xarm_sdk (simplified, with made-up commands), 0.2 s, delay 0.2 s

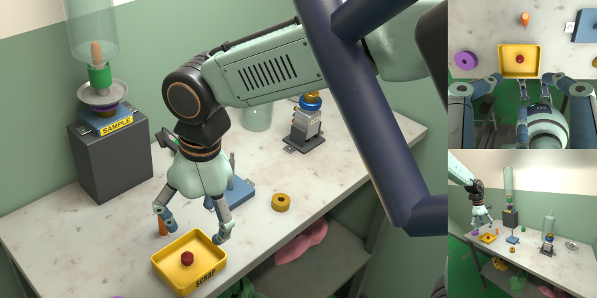R 363 41 134, 1 1 -100, -64 -77 -1, 70, tips 0 -43 147, 37 22 147, -37 21 147. Base. Camera 31 428 705, 46 -62 -64, -79 -61 3
arm.set_servo_cartesian([363.2, 41.5, 134.2, -179.5, -0.1, -39.8])
arm.set_gripper_position(417)
arm.move_thumb(0.0, -43.1, 146.9)
arm.move_index(37.3, 21.7, 146.9)
arm.move_middle(-36.7, 21.0, 146.9)
base.move(0.0, 0.0, 0.0)

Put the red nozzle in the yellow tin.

arm.set_servo_cartesian([340.4, 39.1, 161.7, -179.7, 0.1, -39.8])
arm.set_gripper_position(418)
arm.move_thumb(0.0, -43.2, 146.9)
arm.move_index(37.4, 21.9, 146.8)
arm.move_middle(-36.9, 21.2, 146.9)
base.move(-0.1, -0.2, 0.0)
